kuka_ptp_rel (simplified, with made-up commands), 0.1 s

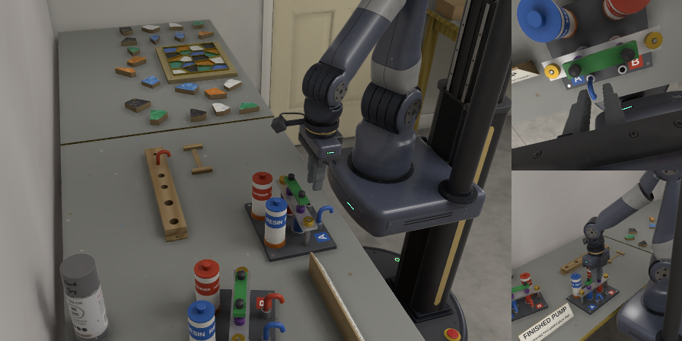R joints -28 7 121 0 51 28, 292 124 131, 1 1 -100, -1 -100 -1, 19. Torso joints 420. Base. Camera 702 975 808, -25 -78 -57, -96 30 2

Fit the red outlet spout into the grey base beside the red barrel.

PTP_REL {A1 4.11, A2 0.44, A3 -1.75, A4 0.09, A5 1.26, A6 -4.18}
GRIP(22.8)
